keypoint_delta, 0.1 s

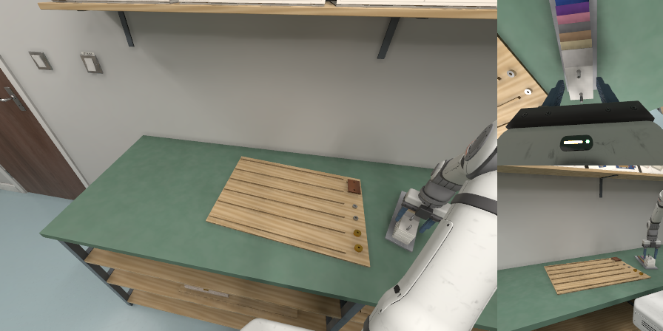R 552 623 428, 0 100 1, 77 1 -63, 62. Base. Camera 698, 0 65 76, 100 0 0

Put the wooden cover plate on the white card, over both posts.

R500491500497500503504501497
